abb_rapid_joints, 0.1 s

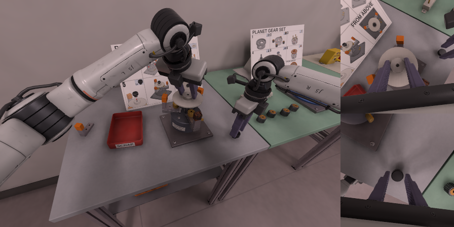R joints 82 47 -83 88 -96 91 3, 516 -273 40, 0 0 -100, 61 -79 0, 41. L joints 79 4 -61 80 -125 91 35, 578 -74 178, 43 -26 -86, -51 -86 0, 39. Torso joints 361. Head -1 43. Camera 153 -2 475, 73 -1 -68, -2 -100 0
T_ROB_R: MoveAbsJ [81.7,46.8,-82.8,87.9,-95.7,90.8,3.1], vmax, fine, tool0;
T_ROB_R: g_MoveTo 41.1;
T_ROB_L: MoveAbsJ [79.4,3.6,-61.0,80.4,-125.3,91.1,35.1], vmax, fine, tool0;
T_ROB_L: g_MoveTo 38.7;
Set_torso [361.1];
Set_head [-1.2,43.0];

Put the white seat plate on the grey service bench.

T_ROB_R: MoveAbsJ [84.1,45.8,-81.3,88.0,-94.4,94.2,16.8], vmax, fine, tool0;
T_ROB_L: MoveAbsJ [81.3,5.2,-59.2,84.3,-123.0,94.9,36.7], vmax, fine, tool0;
T_ROB_L: g_MoveTo 0.4;
Set_head [-1.3,42.9];
